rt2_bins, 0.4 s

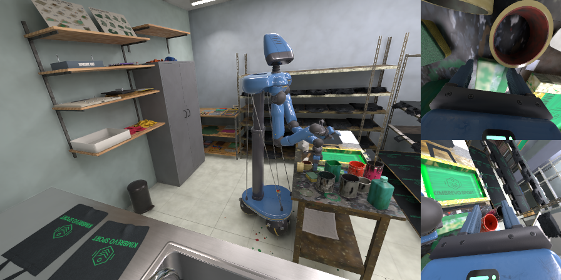R 499 -209 339, 67 61 -43, 66 -24 71, 46. L 395 -165 31, 0 0 -100, 3 100 0, 74. Base. Camera 243 -1805 909, -42 83 -36, 91 41 -9

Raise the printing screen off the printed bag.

0 128 129 128 128 128 128 130 128 128 139 128 128 128 53 128 128 128
